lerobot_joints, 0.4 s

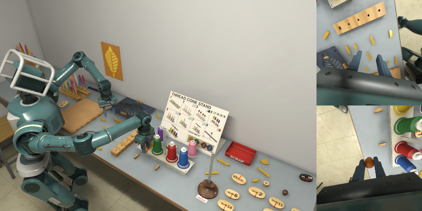R joints 107 35 -107 61 -75 91 -106, 587 -290 216, 0 -1 -100, 76 64 0, 25. L joints 121 25 -114 102 -64 76 -16, 429 78 215, 1 0 -100, -99 -11 -1, 42. Torso joints 409. Base. Camera 432 -1278 1204, 18 80 -58, 97 -24 -2
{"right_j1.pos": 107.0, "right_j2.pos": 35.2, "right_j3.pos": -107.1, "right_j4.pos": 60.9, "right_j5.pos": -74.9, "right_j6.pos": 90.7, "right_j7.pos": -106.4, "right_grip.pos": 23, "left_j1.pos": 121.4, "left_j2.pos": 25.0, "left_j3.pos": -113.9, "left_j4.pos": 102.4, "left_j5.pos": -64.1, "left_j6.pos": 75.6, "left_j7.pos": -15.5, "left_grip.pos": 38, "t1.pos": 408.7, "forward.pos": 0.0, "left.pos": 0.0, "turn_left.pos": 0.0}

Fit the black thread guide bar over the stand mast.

{"right_j1.pos": 107.0, "right_j2.pos": 35.2, "right_j3.pos": -107.2, "right_j4.pos": 60.9, "right_j5.pos": -74.9, "right_j6.pos": 90.7, "right_j7.pos": -106.4, "right_grip.pos": 0, "left_j1.pos": 123.5, "left_j2.pos": 44.0, "left_j3.pos": -122.2, "left_j4.pos": 111.4, "left_j5.pos": -70.7, "left_j6.pos": 75.1, "left_j7.pos": -18.3, "left_grip.pos": 38, "t1.pos": 408.4, "forward.pos": 0.0, "left.pos": 0.1, "turn_left.pos": 0.0}
